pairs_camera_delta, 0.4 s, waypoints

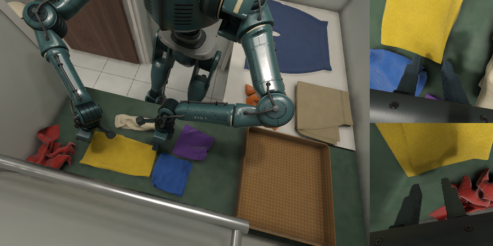R -393 49 699, -45 39 81, -15 86 -49, 30. L -119 87 700, -33 62 71, 14 -71 69, 30. Base. Camera 1530, 5 -36 -93

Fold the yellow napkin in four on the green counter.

R: position x=+22 y=-10 z=-8 rotation rx=-8.1 ry=+11.7 rz=+15.7 grip=+3 | L: position x=-22 y=+40 z=-33 rotation rx=-2.8 ry=+14.1 rz=+14.4 grip=+3 | base forward=+0 left=+0 turn_left=+0.0
